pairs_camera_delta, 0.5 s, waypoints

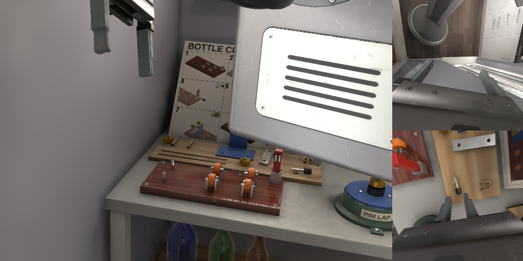R 294 67 1113, -34 86 39, 22 -33 92, 28. L -100 -104 647, 8 98 -19, -36 -15 -92, 110. Camera 1358, 5 -93 -35

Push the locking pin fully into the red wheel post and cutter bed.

R: position x=-10 y=+28 z=+17 rotation rx=+0.1 ry=-4.4 rz=-2.0 | L: position x=+1 y=+0 z=+0
